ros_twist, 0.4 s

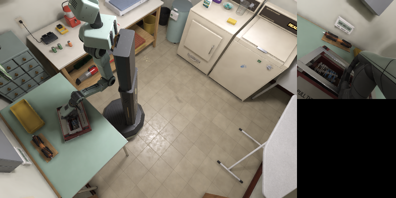R 304 338 86, 3 1 -100, 84 55 3, 16, tips 22 32 129, 23 79 131, 8 54 75, -13 51 68. Base. Camera -313 718 1359, 0 -45 -89, -99 -13 6

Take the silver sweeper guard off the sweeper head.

twist: {linear: {x: 0.047, y: -0.038, z: 0.049}, angular: {x: 0.00, y: 0.00, z: 0.00}}
gripper: {position: 0.001}
thumb: {thumb_x: -0.004, thumb_y: -0.014, thumb_z: 0.004}
index: {index_x: -0.003, index_y: 0.009, index_z: 0.007}
middle: {middle_x: 0.000, middle_y: 0.000, middle_z: 0.000}
ring: {ring_x: 0.000, ring_y: 0.000, ring_z: 0.000}
cmd_vel: {linear: {x: 0.000, y: 0.000}, angular: {z: 0.000}}
